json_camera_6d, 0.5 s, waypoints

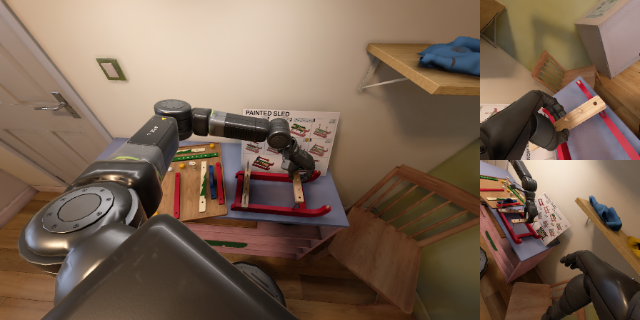R 600 91 240, 0 66 76, -35 -71 61, 96, tips 15 -12 123, 21 106 124, 4 106 125, -13 107 122, -28 104 102. L 218 67 608, 0 66 75, -100 -6 5, 21, tips 15 -28 124, 24 -63 126, 6 -64 125, -11 -42 56, -22 -42 51. Base. Head 34 49. Camera 653, 0 -66 -75
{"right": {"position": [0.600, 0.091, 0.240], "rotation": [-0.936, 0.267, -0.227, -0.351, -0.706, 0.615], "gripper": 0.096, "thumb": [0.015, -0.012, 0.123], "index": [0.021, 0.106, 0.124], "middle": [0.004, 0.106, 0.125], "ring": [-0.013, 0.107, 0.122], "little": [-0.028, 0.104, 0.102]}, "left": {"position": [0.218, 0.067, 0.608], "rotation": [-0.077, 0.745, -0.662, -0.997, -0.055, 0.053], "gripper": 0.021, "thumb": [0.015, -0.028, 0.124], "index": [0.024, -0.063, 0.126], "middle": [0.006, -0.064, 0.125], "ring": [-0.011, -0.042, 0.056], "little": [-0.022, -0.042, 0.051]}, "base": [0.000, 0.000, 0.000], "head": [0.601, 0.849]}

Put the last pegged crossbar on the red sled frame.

{"right": {"position": [0.600, 0.090, 0.240], "rotation": [-0.936, 0.267, -0.227, -0.351, -0.706, 0.615], "gripper": 0.096, "thumb": [0.015, -0.012, 0.123], "index": [0.021, 0.106, 0.124], "middle": [0.004, 0.106, 0.125], "ring": [-0.013, 0.107, 0.122], "little": [-0.028, 0.104, 0.102]}, "left": {"position": [0.219, 0.071, 0.612], "rotation": [-0.077, 0.733, -0.676, -0.997, -0.055, 0.053], "gripper": 0.006, "thumb": [0.017, -0.043, 0.120], "index": [0.023, -0.054, 0.124], "middle": [0.006, -0.058, 0.123], "ring": [-0.011, -0.043, 0.056], "little": [-0.021, -0.041, 0.052]}, "base": [0.000, 0.000, 0.000], "head": [0.599, 0.849]}
